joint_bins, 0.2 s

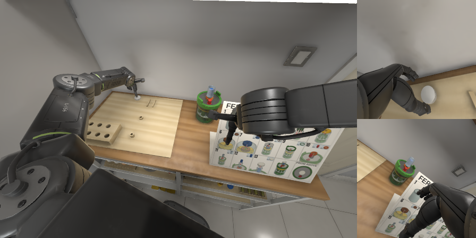R joints 135 22 -117 133 -101 68 -69, 402 -29 1106, 0 0 -100, 100 0 0, 81, tips 13 -10 103, 18 89 104, 3 90 105, -11 90 102, -24 88 86. L joints 88 55 -115 49 76 -42 54, 617 573 923, 0 0 -100, -72 -69 0, 64, tips 13 -1 105, 20 -78 105, 6 -77 105, -8 -34 55, -18 -33 50. Torso joints 757. Base. Head 24 49. Camera 125 34 1424, 59 26 -76, 41 -91 0

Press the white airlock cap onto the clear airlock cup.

128 128 128 128 128 128 128 255 128 128 128 128 128 128 128 128 128 128 128 128 128 128 128 116 122 130 116 131 137 127 173 128 126 128 128 130 128 128 130 128 128 128 128 128 128 128 128 128 128 128 128 128
